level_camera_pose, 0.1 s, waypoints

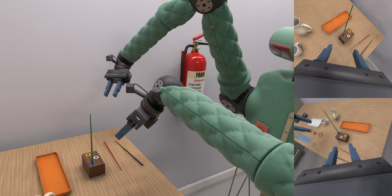R -146 327 997, -26 62 -74, -89 14 43, 35. L -59 358 711, -60 75 26, 39 -1 92, 67. Camera 579, 1 32 95, 100 -3 0
R464582499474562426411514543035 L485590428440575526539499592067

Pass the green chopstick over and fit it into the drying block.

L485589428440576525538500592067
